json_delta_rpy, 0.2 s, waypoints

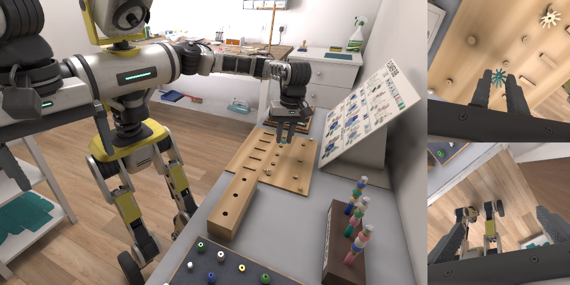R 352 -247 237, 0 0 -100, 0 -100 0, 110. L 422 307 69, 0 0 -100, -73 -69 0, 22. Base. Camera 705 -268 457, -61 57 -56, 68 73 0

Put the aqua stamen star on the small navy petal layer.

{"right": {"position": {"x": -0.3, "y": 0.4, "z": 0.2}}, "left": {"position": {"x": -21.5, "y": 43.8, "z": 2.0}, "rotation": {"roll": 0.0, "pitch": 0.0, "yaw": 2.0}, "grip": 0.17}}
